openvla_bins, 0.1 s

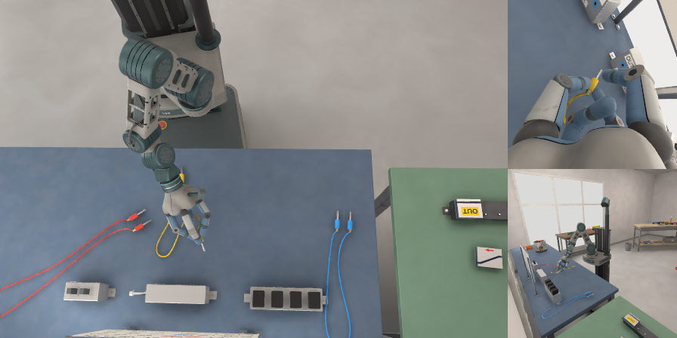R -169 190 1241, 35 86 37, -91 40 -7, 9, tips 0 -16 158, 37 0 158, 0 12 157, 24 0 99. Base. Camera 1292, -5 -30 -95

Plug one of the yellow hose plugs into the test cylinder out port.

129 132 127 128 132 143 0 128 128 128 128 128 128 128 128 128 128 128 128 128 128 128
